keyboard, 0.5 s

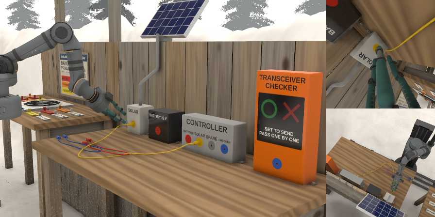R -205 362 1892, 56 60 58, -41 80 -44, 41. Base. Camera 452, 0 16 99, 100 0 0

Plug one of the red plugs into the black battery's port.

> a25 r8 s31 q20 z15
